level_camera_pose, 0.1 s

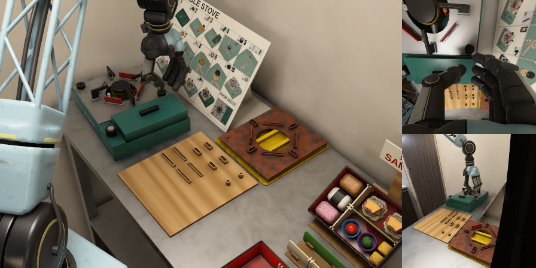R -100 824 1122, 4 100 2, 85 -4 53, 12, tips 0 -18 176, 30 16 178, 0 17 179, -30 16 178. Camera 969, 0 68 74, 100 -1 0
R475706530504600502585496553012t500500500i500500500m500500500r500500500

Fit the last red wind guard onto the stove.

R483706527502600502566497575012
